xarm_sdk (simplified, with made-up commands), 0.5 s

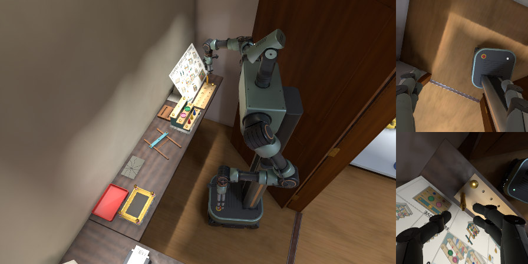R 307 -710 157, 0 0 -100, -45 89 0, 35, tips 0 -26 145, 12 25 147, -12 26 146. L 186 281 73, 0 9 -100, 3 -100 -9, 126, tips 0 75 145, 12 -74 147, -12 -74 147. Base. Camera 292 873 1513, 3 -59 -81, -100 -7 1
right.set_servo_cartesian([306.8, -710.2, 156.8, 180.0, -0.1, -153.4])
right.set_gripper_position(234)
right.move_thumb(0.0, -26.3, 145.1)
right.move_index(11.5, 25.3, 146.6)
right.move_middle(-11.5, 25.8, 146.2)
left.set_servo_cartesian([186.2, 281.0, 73.2, -174.7, -0.1, 1.5])
left.set_gripper_position(850)
left.move_thumb(0.0, 75.1, 145.4)
left.move_index(11.5, -74.1, 146.5)
left.move_middle(-11.5, -74.1, 146.5)
base.move(0.0, 0.0, 0.0)

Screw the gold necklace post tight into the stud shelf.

right.set_gripper_position(128)
right.move_thumb(0.0, -16.1, 143.6)
right.move_index(11.5, 15.4, 145.3)
right.move_middle(-11.5, 17.9, 145.3)
left.set_servo_cartesian([186.1, 281.0, 73.2, -174.8, -0.1, 1.5])
base.move(0.0, -0.1, 0.0)
